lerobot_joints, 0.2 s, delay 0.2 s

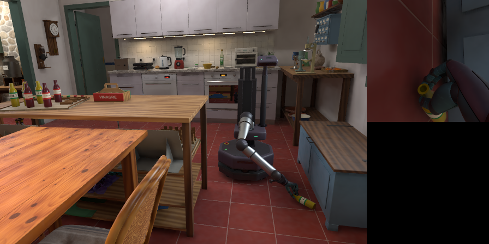R joints 6 115 61 66 -37 25 -136, 451 389 38, 37 43 -82, -75 66 0, 16, tips 15 27 124, 24 57 125, 7 60 125, -10 42 56, -22 42 51. Torso joints 156. Base. Camera 2375 -28 1190, -93 -23 -27, -23 97 -4
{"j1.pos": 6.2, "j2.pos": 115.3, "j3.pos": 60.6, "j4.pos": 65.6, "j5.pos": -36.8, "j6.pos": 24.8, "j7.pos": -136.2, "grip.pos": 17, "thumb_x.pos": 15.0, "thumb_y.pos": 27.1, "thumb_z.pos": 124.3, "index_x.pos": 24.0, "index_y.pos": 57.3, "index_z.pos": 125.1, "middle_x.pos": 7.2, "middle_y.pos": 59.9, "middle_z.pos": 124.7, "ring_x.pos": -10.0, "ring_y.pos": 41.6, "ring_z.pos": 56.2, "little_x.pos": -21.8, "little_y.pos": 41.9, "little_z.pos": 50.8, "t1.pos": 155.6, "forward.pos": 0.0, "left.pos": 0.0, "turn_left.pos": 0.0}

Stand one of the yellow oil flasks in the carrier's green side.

{"j1.pos": 13.6, "j2.pos": 110.3, "j3.pos": 59.0, "j4.pos": 73.2, "j5.pos": -37.8, "j6.pos": 32.1, "j7.pos": -139.8, "grip.pos": 1, "thumb_x.pos": 17.0, "thumb_y.pos": 50.1, "thumb_z.pos": 117.2, "index_x.pos": 21.6, "index_y.pos": 46.5, "index_z.pos": 121.0, "middle_x.pos": 6.1, "middle_y.pos": 50.0, "middle_z.pos": 120.5, "ring_x.pos": -10.2, "ring_y.pos": 43.7, "ring_z.pos": 56.1, "little_x.pos": -21.2, "little_y.pos": 41.2, "little_z.pos": 51.3, "t1.pos": 155.6, "forward.pos": -0.1, "left.pos": -0.1, "turn_left.pos": 0.0}
